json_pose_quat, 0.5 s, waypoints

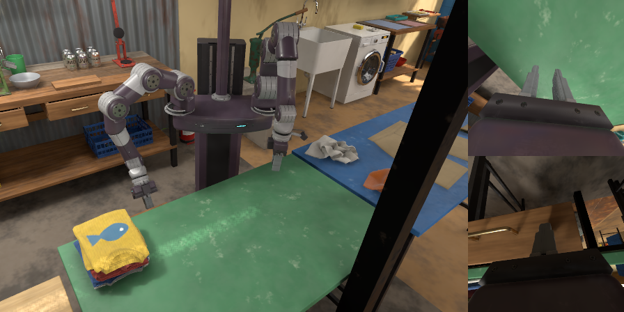R 324 -312 726, 56 31 -77, -49 87 0, 0. L 349 184 973, 0 -3 -100, 99 -15 0, 30. Base. Camera 1399 -144 1709, -83 13 -55, 11 99 6
{"right": {"position": [0.324, -0.312, 0.726], "rotation": [0.327, -0.238, 0.911, 0.083], "gripper": 0.000}, "left": {"position": [0.349, 0.184, 0.973], "rotation": [0.010, 0.759, 0.651, -0.012], "gripper": 0.030}, "base": [0.000, 0.000, 0.000]}

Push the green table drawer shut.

{"right": {"position": [0.336, -0.305, 0.725], "rotation": [0.328, -0.238, 0.910, 0.083], "gripper": 0.004}, "left": {"position": [0.350, 0.184, 0.973]}}
